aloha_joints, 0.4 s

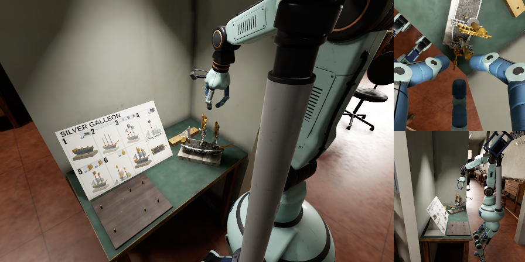R joints 13 -14 122 3 57 56, 330 -69 337, 14 -2 -99, 34 -94 7, 27, tips 0 -22 147, 19 11 146, -19 11 147. Torso joints 285. Base. Camera -121 446 705, 58 -56 -60, -67 -74 5
[0.224, -0.240, 2.124, 0.047, 0.990, 0.976, 0.19, 0.000, -0.022, 0.147, 0.019, 0.011, 0.146, -0.019, 0.011, 0.147, 0.285, 0.000, 0.000, 0.000]

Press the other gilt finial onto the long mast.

done
